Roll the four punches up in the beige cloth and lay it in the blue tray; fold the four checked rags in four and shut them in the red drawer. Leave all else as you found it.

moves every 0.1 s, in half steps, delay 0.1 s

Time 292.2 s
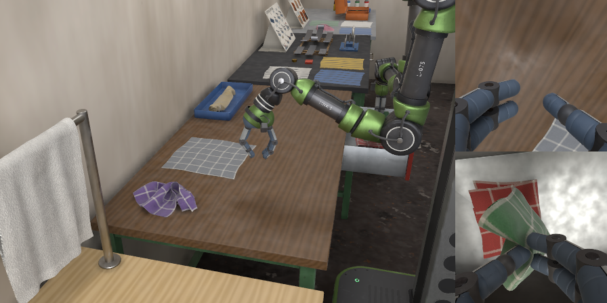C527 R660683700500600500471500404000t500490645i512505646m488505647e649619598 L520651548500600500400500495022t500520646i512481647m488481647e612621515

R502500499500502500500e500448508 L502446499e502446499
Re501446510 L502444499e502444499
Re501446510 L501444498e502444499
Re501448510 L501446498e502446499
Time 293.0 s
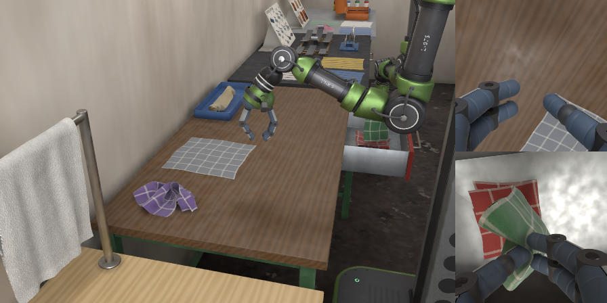C527 R660683701500600500471500404000t500490645i512505646m488505647e649604601 L520635548500600500400500495022t500520646i512481647m488481647e612606515

hold
L501490498
hold
hold
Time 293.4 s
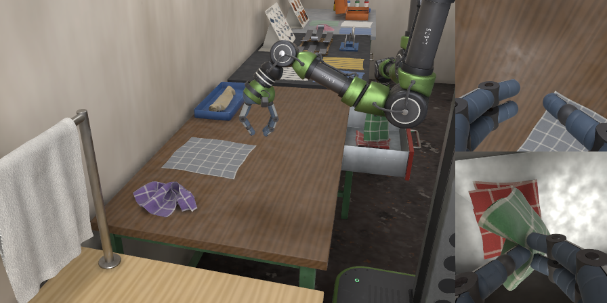C527 R660683701500600500471500404000t500490645i512505646m488505647e649601602 L520632548500600500400500495022t500520646i512481647m488481647e613603515

hold
L502498499
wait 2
R493502496
R483506493502500499500
R467514487
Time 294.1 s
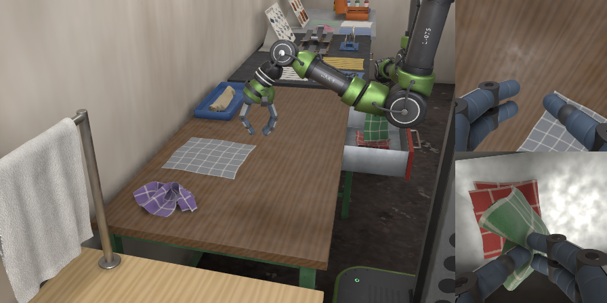C527 R660683701500600500471500404000t500490645i512505646m488505647e649601602 L520632548500600500400500495022t500520646i512481647m488481647e612603515

R457522482504498499500
R453528477504498499500
R458530471506498500500
R467532466508500500500
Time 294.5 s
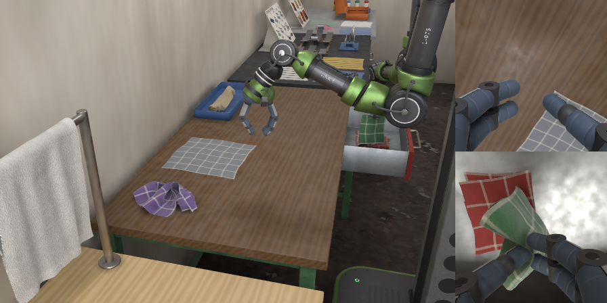C527 R654686698501600501471502404000t500490645i512505646m488505647e651601600 L520632548500600500400500495022t500520646i512481647m488481647e612603515

R474536462508500500500
R479540458508500500500
R481542458508500498500
R482544455510500497500
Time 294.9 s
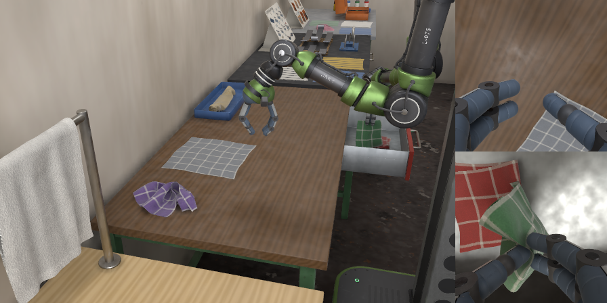C527 R649692693502600506471506404000t500490645i512505646m488505647e654600595 L520632548500600500400500495022t500520646i512481647m488481647e612603515

R484546453510500497500
R484546453510500499500
R484546453510500499500
R484546453508500500500
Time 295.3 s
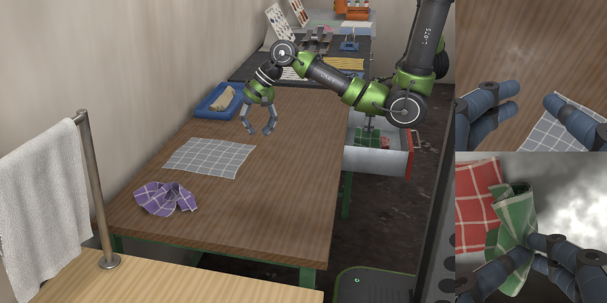C527 R647698687503599510471510405000t500490645i512505646m488505647e656599593 L520632548500600500400500495022t500520646i512481647m488481647e612603515

R486546454508500498500
R486544454508500498500
R487542456510500497500
R487540458510500497500
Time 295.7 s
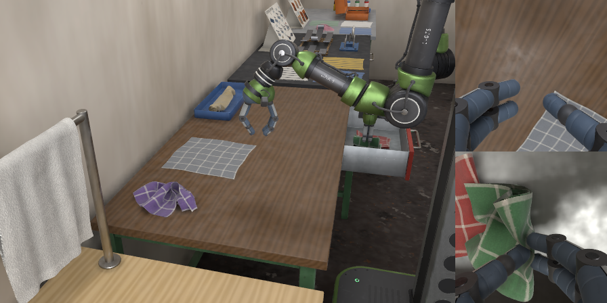C527 R644705680505599514471515405000t500490645i512505646m488505647e660599592 L520632548500600500400500495022t500520646i512481647m488481647e612603515

R489538457510500497500
R490534459510500499500
R490534459510500499500
R488532462510500499500
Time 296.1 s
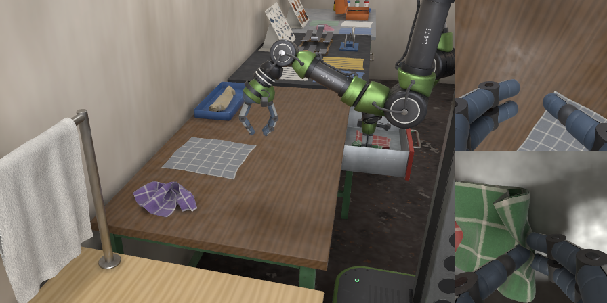C527 R642711673506598519472520406000t500490645i512505646m488505647e665599594 L520632548500600500400500495022t500520646i512481647m488481647e612603515

R489532464510500497500
R491526469508500498500
R494520475508500498500
R497512484
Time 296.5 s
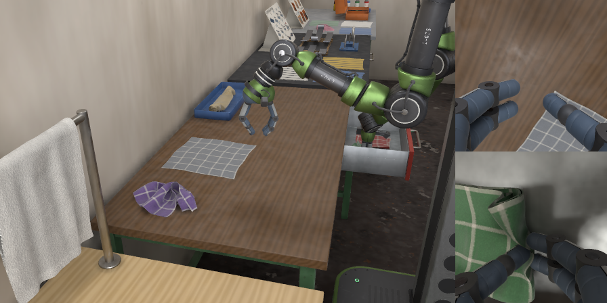C527 R640716667508597525472526408000t500490645i512505646m488505647e669599601 L520632548500600500400500495022t500520646i512481647m488481647e612603515

hold
hold
hold
hold
